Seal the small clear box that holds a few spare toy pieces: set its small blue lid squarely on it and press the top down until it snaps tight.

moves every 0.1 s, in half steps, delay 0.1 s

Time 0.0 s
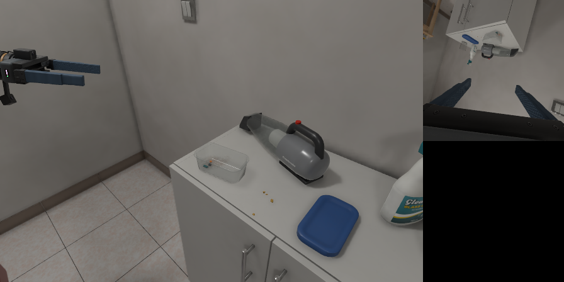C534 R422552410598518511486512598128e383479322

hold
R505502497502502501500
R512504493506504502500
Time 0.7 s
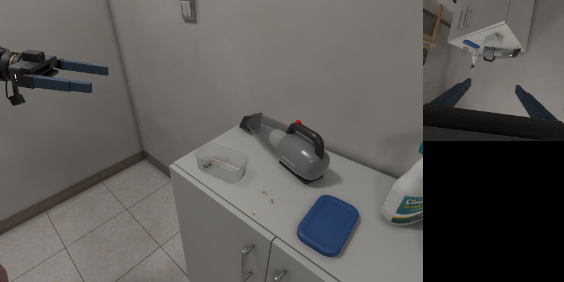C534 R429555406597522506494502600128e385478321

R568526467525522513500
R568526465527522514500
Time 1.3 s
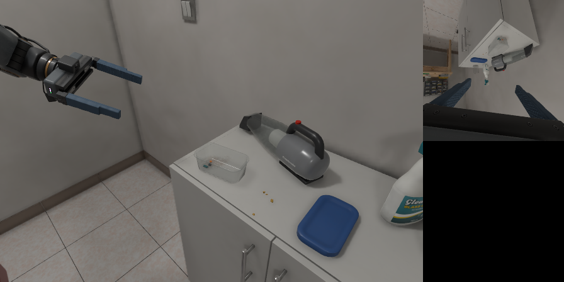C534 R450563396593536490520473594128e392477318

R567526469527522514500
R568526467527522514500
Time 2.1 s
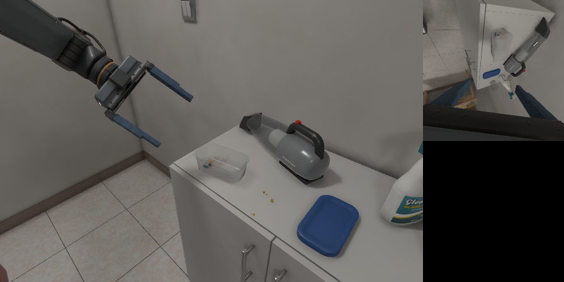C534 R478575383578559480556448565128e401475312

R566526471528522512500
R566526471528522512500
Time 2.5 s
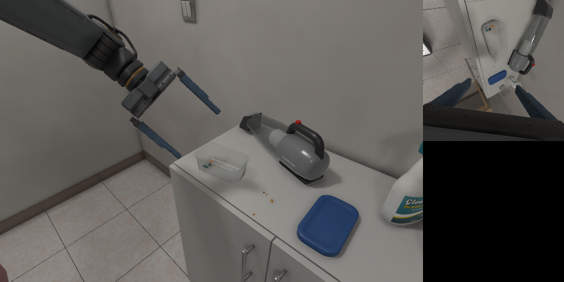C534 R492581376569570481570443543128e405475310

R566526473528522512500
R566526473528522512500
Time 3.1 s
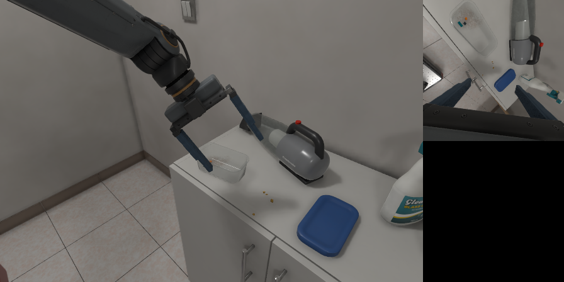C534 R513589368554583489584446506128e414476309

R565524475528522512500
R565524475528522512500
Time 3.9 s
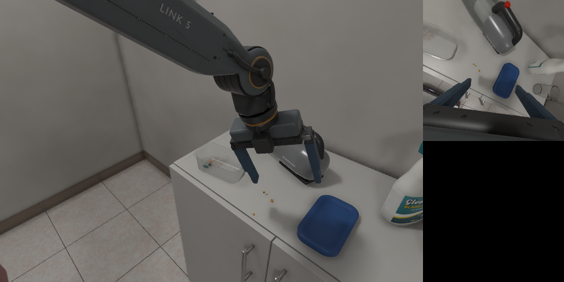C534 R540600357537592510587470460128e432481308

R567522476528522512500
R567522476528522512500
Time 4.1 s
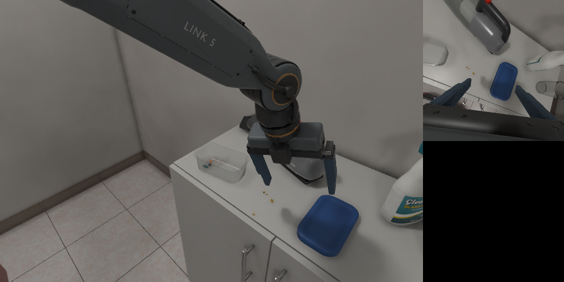C534 R548602355534593516584478450128e439483308

R563522476526522512500
R558520479524520511500
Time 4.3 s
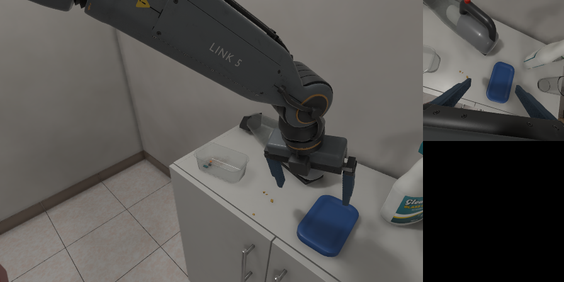C534 R555605352531592523580487442128e445486306

R548516485521516508500
R534510489513512504500
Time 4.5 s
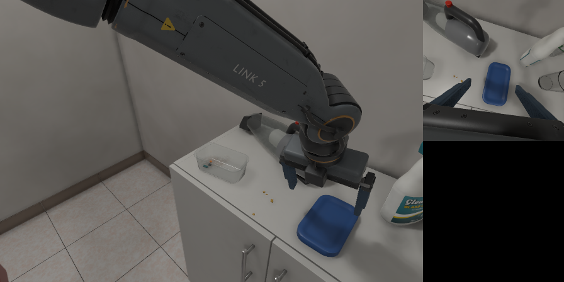C534 R560607350529591528576496436128e451489305

R516504494508506502500
hold
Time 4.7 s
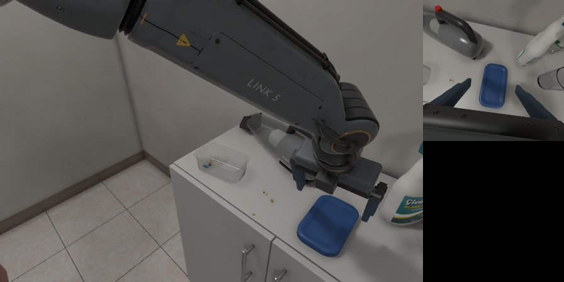C534 R563608349529591531574500433128e454491304

hold
R500500500
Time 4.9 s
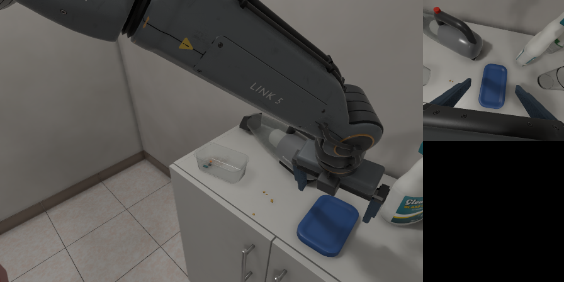C534 R564608349528590532574500433128e455492304

hold
R500502500
R502510501
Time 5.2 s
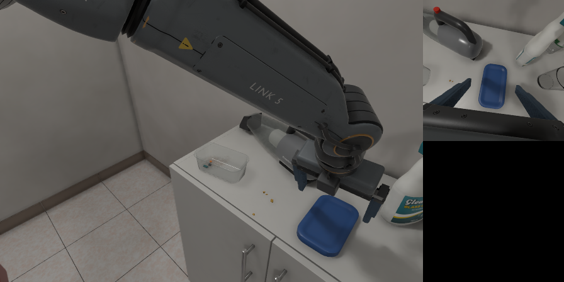C534 R564608349529590532574500433128e455492304

R503524503
R507546504500502500500
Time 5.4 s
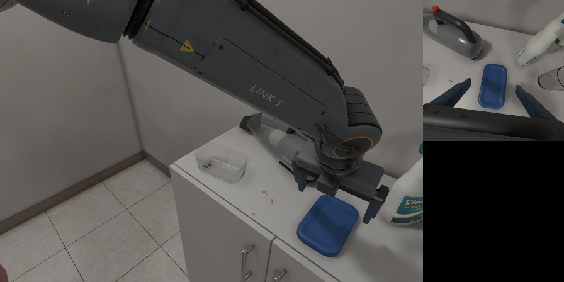C534 R564609349529590532574500433128e455492304

R511558505
R512556503500502500500
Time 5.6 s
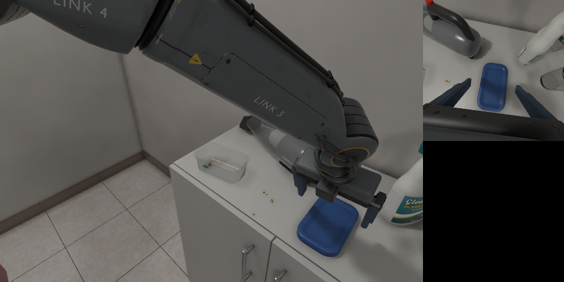C534 R565614350529590531573500432128e458494304

R508544502
R503536503
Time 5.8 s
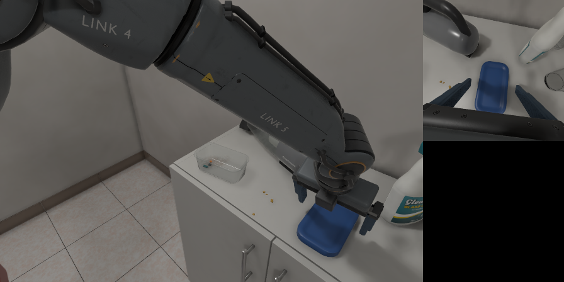C534 R566620350529591531573500432128e461496305

R503532503
R501528502
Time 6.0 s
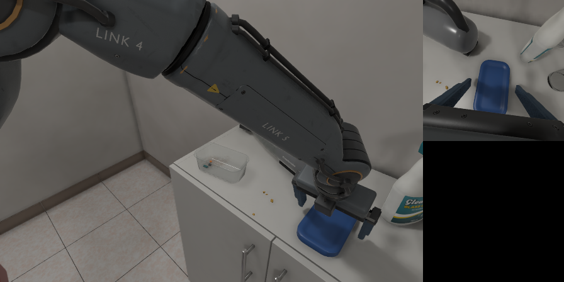C534 R566624350529590531573500432128e463498306

R502522501
hold
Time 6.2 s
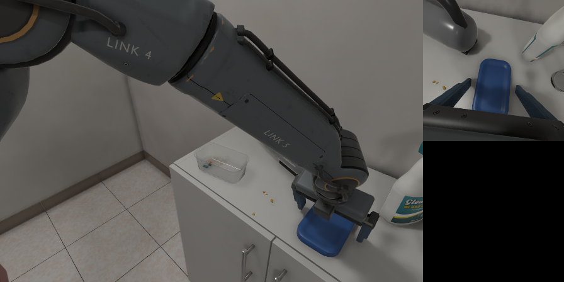C534 R567627350529590531573500432128e464500306

R500504500
hold
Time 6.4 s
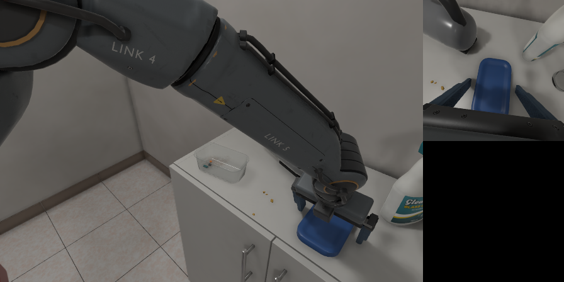C534 R567627350529590531573500432128e465500307

hold
R500500500500500500462
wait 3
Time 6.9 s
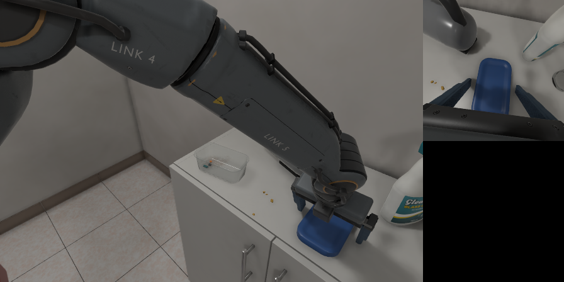C534 R567628350529590531573500432128e465500307

hold
hold
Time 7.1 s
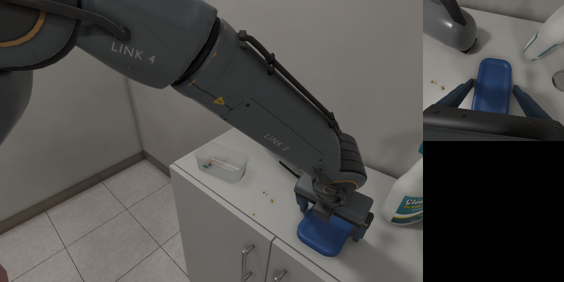C534 R567628350529590531573500432103e465500307

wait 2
R500496500500500500492
R500486500
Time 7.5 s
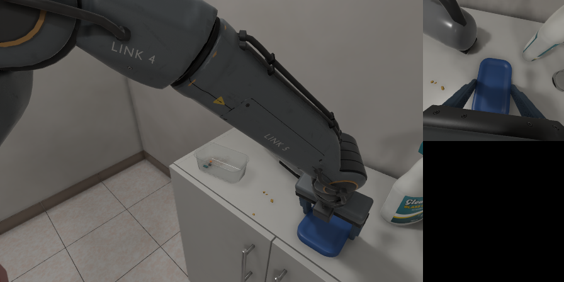C534 R567628350529590531573500432097e465500307

R498470499500502500500
R491452493500504500500
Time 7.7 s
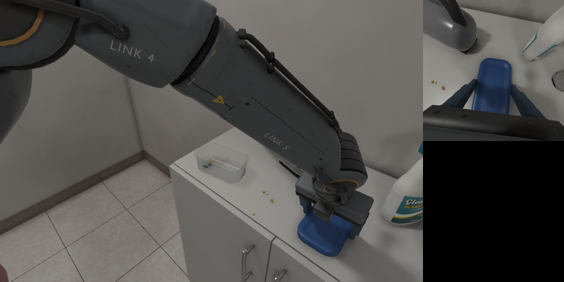C534 R567627350529590531573500432097e464500307

R483442487500510500500
R467450478501522502500
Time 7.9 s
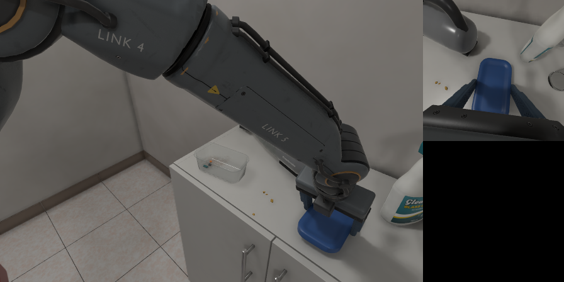C534 R566622350530590531572500431097e462497306

R453466482503532503500
R445476509503536503500
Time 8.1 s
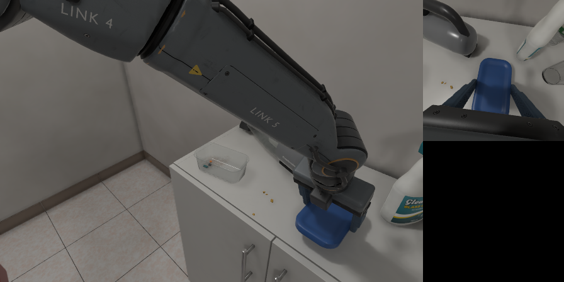C534 R563616348531590529567501426097e457493305

R443478538503538503500
R443478554503538503500
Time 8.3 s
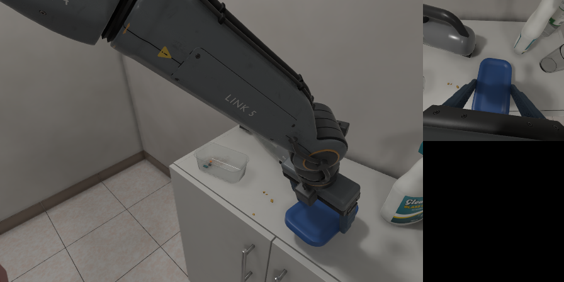C534 R557614348534590526557503418097e451489305

R442478556503538503500
R442478556503538503500
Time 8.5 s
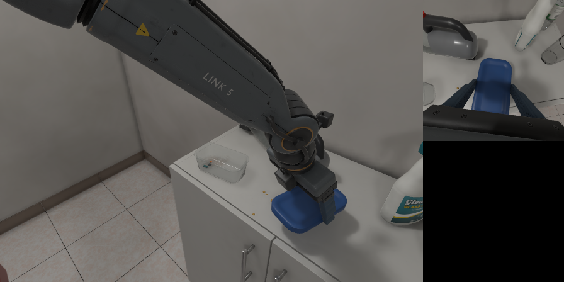C534 R551611353537590522545504411097e445486307

R445478555503538503500
R443480554505538504500
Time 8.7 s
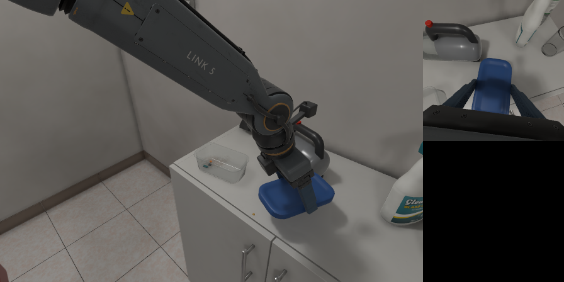C534 R545609359539590518532505405097e440485309

R442480556505538504500
R442484556505538504500
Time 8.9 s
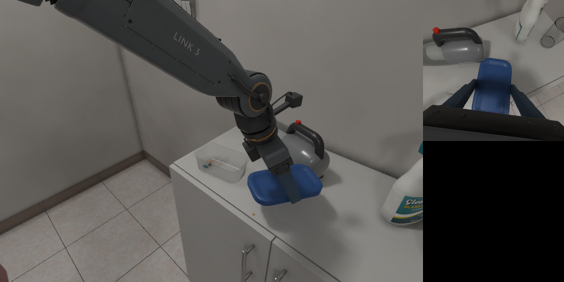C534 R540607365540590514519507402097e436483312

R442490556503538503500
R440498558503538503500
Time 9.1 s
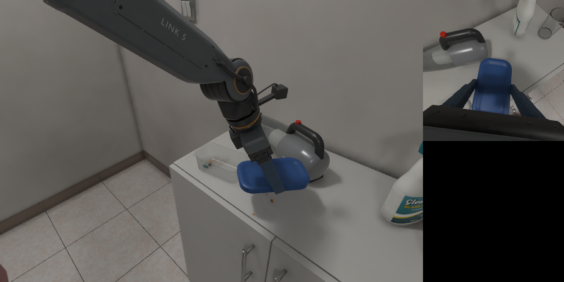C534 R533605371541591510505508400097e433482314

R437502559505538504500
R440506558505538504500
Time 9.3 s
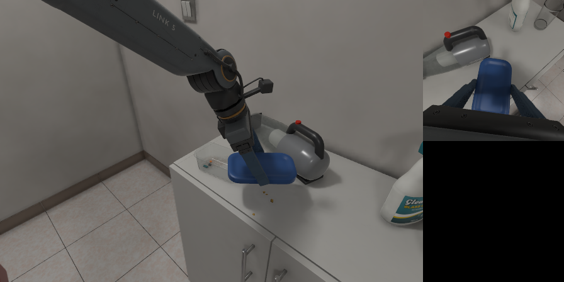C534 R527605377542591505492509401097e430483317

R440506558505538504500
R438508557503538503500
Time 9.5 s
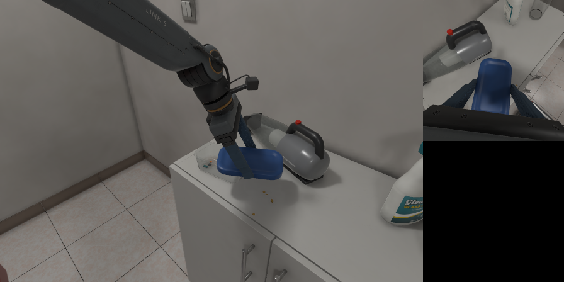C534 R521605383541591501478511403097e429483321

R438506557503538503500
R443506552503536503500
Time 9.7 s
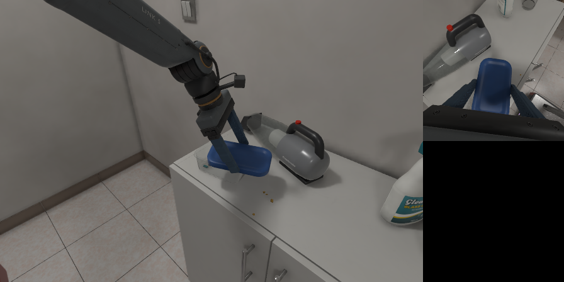C534 R515606389540592496465512407097e428484325

R451506546503530503500
R463502533504522501500
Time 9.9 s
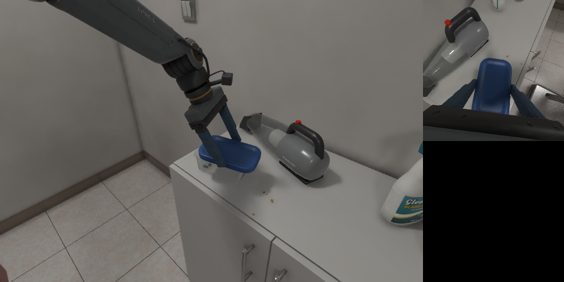C534 R508607395539592492452512413097e427486329

R477502521502514501500
R489500509
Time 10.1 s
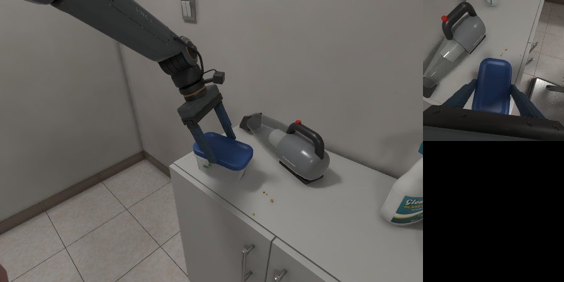C534 R504607399537592489445513418097e427487332

R497502503
hold
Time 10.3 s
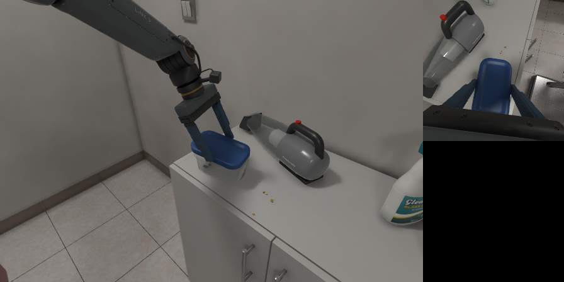C534 R503607400537592489443513419097e426488333

hold
R505508495
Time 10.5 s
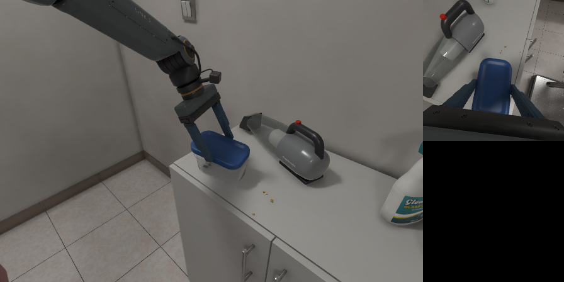C534 R503607400537592489443513419097e426488333

R508518494
R507520496
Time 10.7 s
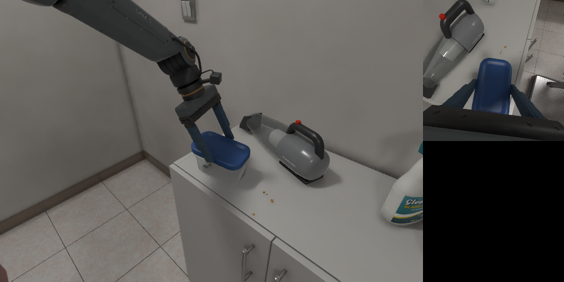C534 R504608399537592489443513419097e427488333

R504516501
R505510505
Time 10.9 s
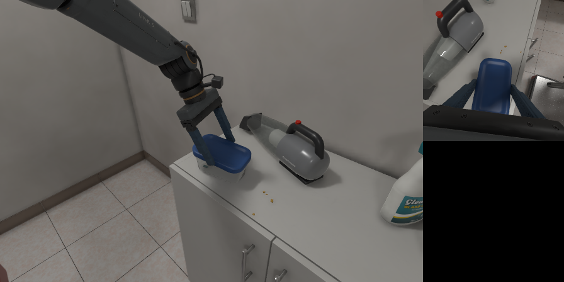C534 R504610399537592489443513419097e428488334

R505504512
R499500512
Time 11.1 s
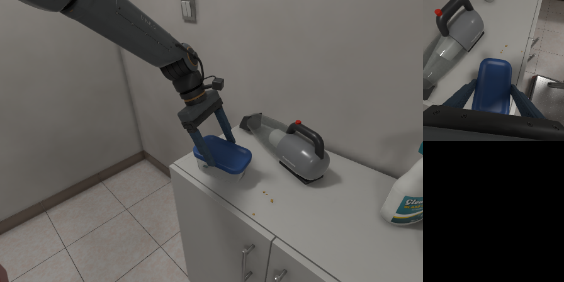C534 R505611400537592489443513419097e428489335

R492500512
R493502510498500499500
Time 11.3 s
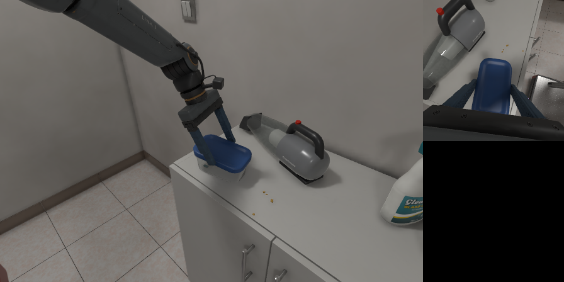C534 R504611401537592489443513419097e428490336

R497504510494500500500
R498506506489500503500
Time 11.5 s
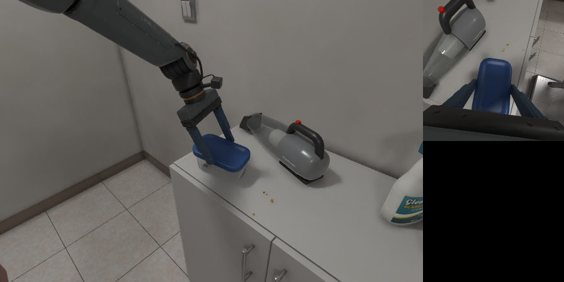C534 R504612402537592488443512419097e428490337

R499508504487500502500
R499512504485500502500
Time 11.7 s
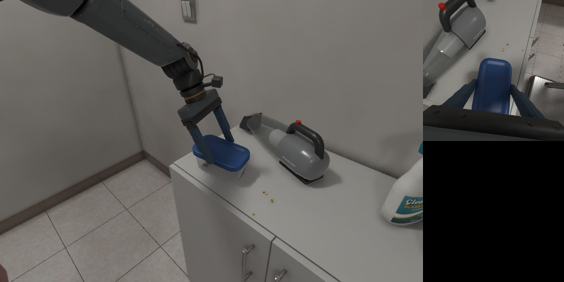C534 R504612403536592484443508419097e429492339

R499514504485500502500
R500510500489500501500
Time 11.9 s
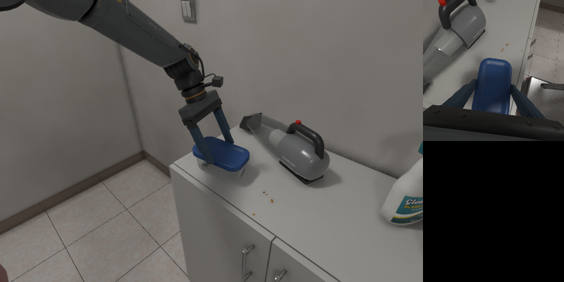C534 R504614403535591478443503418097e430494342

R500502500
hold
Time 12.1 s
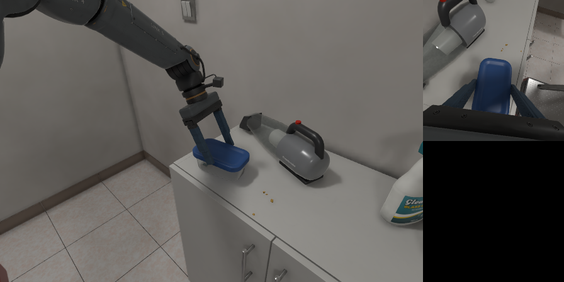C534 R504614403535590475442500418097e431496344

hold
R500500500500500500513
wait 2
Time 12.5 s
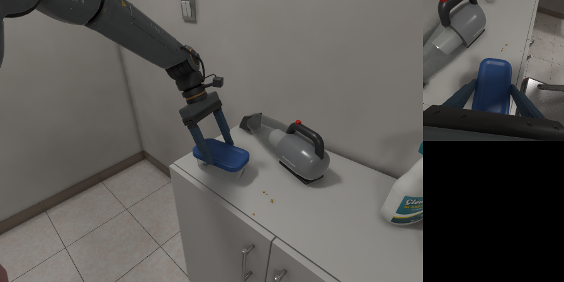C534 R504614403535590476443500418097e431496345

hold
hold
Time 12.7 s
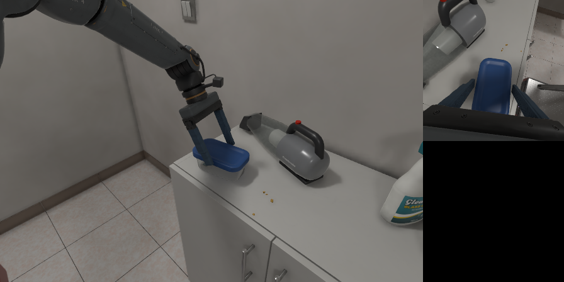C534 R504614403535590476443500418110e431496345

hold
R500494500
R500482500
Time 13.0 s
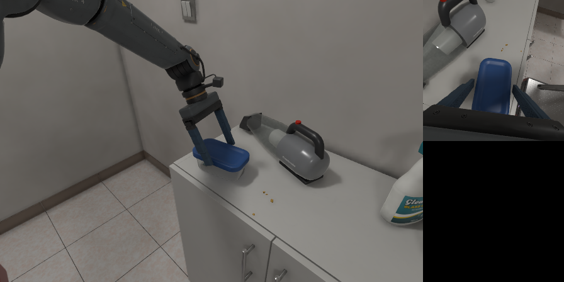C534 R504614403535590476443500418110e431496345

R500472500
R500470500
